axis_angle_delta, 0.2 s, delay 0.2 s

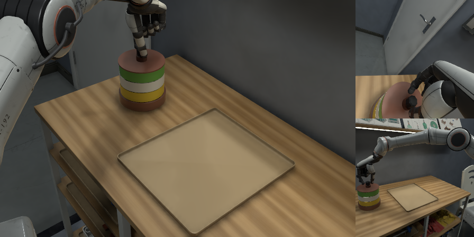R 591 674 935, 3 -1 -100, 46 89 1, 16, tips 8 39 177, 34 89 179, 8 63 108, -14 58 97, -31 57 87. Camera 225 -346 1499, 35 71 -61, 91 -42 3

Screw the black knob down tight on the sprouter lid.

position: 0.0 0.0 0.0; gripper: 0.0; thumb: -0.3 1.3 -0.1; index: 0.4 -1.2 -0.1; middle: 0.0 0.0 0.0; ring: 0.0 0.0 -0.1; little: 0.0 0.0 0.0
